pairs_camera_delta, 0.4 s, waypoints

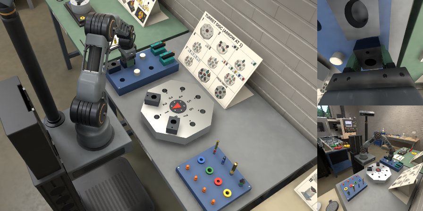R -162 -235 1565, -2 62 78, -53 -67 52, 48. Base. Camera 1153, 2 -62 -78

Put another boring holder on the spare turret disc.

position x=+0 y=-19 z=-24 rotation rx=-0.2 ry=+0.5 rz=+0.4 grip=-10 | base forward=+0 left=+0 turn_left=+0.0
